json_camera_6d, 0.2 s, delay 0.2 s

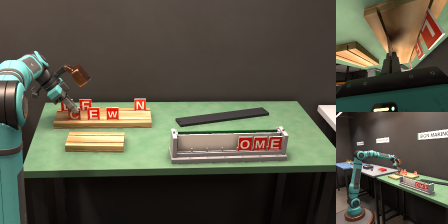R -350 -10 1750, 59 70 40, -8 -43 90, 3. Base. Camera 826, 3 -90 -43
{"arm": {"position": [-0.350, -0.010, 1.750], "rotation": [-0.804, 0.562, 0.197, -0.084, -0.434, 0.897], "gripper": 0.003}, "base": [0.000, 0.000, 0.000]}

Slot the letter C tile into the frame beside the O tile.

{"arm": {"position": [-0.334, -0.072, 1.715], "rotation": [-0.804, 0.561, 0.197, -0.084, -0.435, 0.897], "gripper": 0.000}, "base": [0.000, 0.000, 0.000]}
